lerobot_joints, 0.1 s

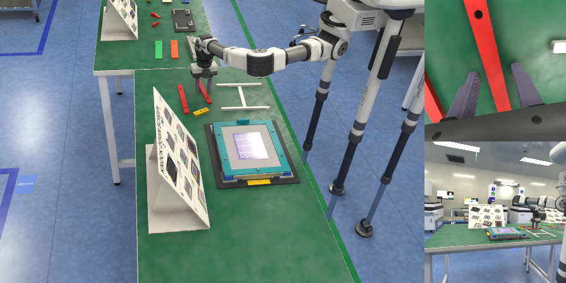R joints -23 94 103 102 89 76 11, 690 -226 817, 1 0 -100, -100 -2 -1, 42. Torso joints 630. Base. Camera 1148 1335 1905, -24 -72 -65, -96 28 5
{"j1.pos": -23.0, "j2.pos": 93.7, "j3.pos": 103.4, "j4.pos": 102.0, "j5.pos": 89.4, "j6.pos": 76.2, "j7.pos": 10.5, "grip.pos": 38, "t1.pos": 629.9, "forward.pos": 0.0, "left.pos": 0.0, "turn_left.pos": 0.0}

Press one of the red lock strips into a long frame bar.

{"j1.pos": -22.9, "j2.pos": 93.6, "j3.pos": 103.5, "j4.pos": 101.9, "j5.pos": 89.6, "j6.pos": 76.1, "j7.pos": 10.6, "grip.pos": 7, "t1.pos": 630.0, "forward.pos": 0.0, "left.pos": 0.0, "turn_left.pos": 0.0}
